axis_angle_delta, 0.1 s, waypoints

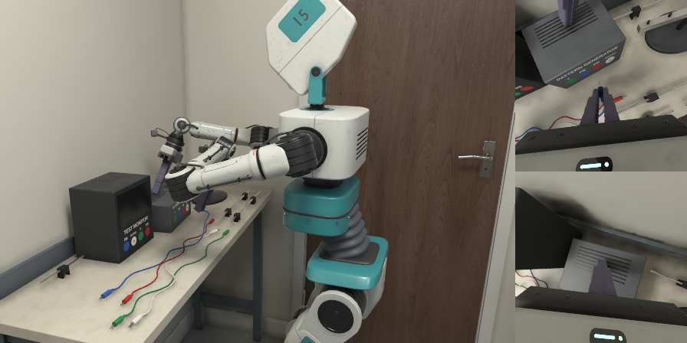R 665 2 118, 20 41 -89, 35 -88 -33, 0. L 491 -20 71, 44 -7 -90, -15 -99 0, 11. Base. Camera -253 1155 561, 39 -89 -25, -91 -41 1

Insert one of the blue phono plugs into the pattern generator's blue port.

right position: -0.5 -0.5 -1.0; rotation: -0.45 0.89 -0.05 1.2; gripper: 0.0
left position: -0.6 0.6 -0.3; rotation: 0.02 0.00 1.00 8.5; gripper: 0.0
base: 0.0 0.0 0.0
